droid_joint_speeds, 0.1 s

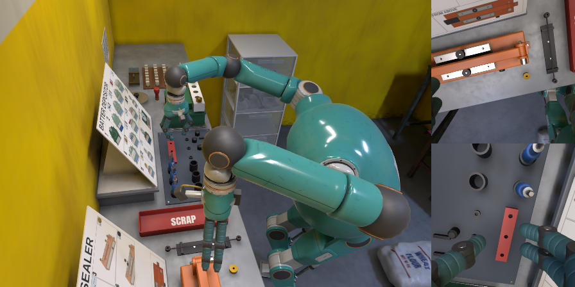R joints 124 44 -72 75 100 -101 31, 569 -59 148, 0 -1 -100, 87 49 -1, 35, tips 0 -27 145, 12 25 147, -12 26 147. L joints 40 132 1 87 -50 104 -81, 394 464 301, 0 0 -100, 0 -100 0, 126, tips 0 75 145, 12 -74 147, -12 -74 147. Torso joints 377. Base. Camera 397 858 862, 2 -78 -63, -99 -8 7

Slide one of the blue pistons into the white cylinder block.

[-0.02, -0.41, -0.04, -0.34, -0.12, 0.10, 0.13, 0.72, 0.000, 0.000, 0.000, 0.000, 0.000, 0.000, 0.000, 0.000, 0.000, 0.02, 0.00, -0.01, 0.01, 0.00, 0.00, 0.00, 0.00, 0.000, 0.000, 0.000, 0.000, 0.000, 0.000, 0.000, 0.000, 0.000, 0.000, 0.000, 0.000, 0.00]
